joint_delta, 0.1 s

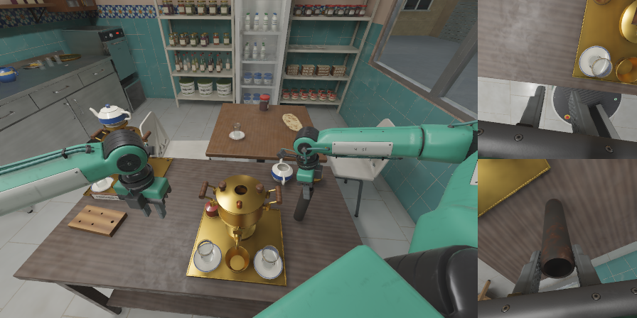R joints 107 80 -123 118 -95 88 1, 414 -469 902, -19 -14 -97, 60 -80 0, 40. L joints 90 23 -89 109 90 -92 -130, 501 21 990, 0 1 -100, -58 -82 -1, 33. Torso joints 633. Base. Head -27 40. Camera 131 -42 1434, 68 -35 -65, -46 -89 0

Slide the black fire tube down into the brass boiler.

R534515539513532564493487 L500501500501500500500500 B500500500
